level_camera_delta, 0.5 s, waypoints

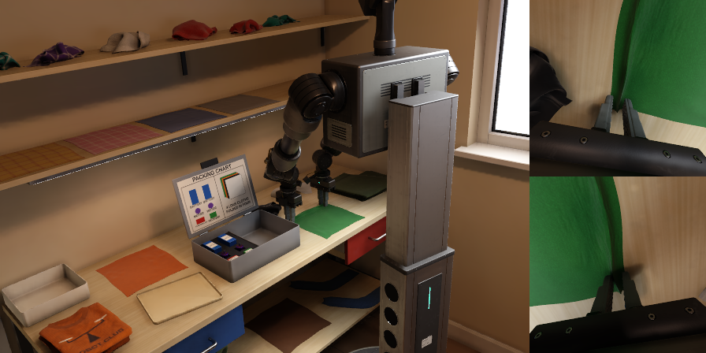R 198 953 2066, 0 100 0, -68 0 73, 17. L 42 953 1924, 0 100 1, 67 0 -74, 18. Base. Camera 1746, -3 36 93, 100 7 0

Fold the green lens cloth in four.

R500501500500500500494 L499502499499500501493 B500500500
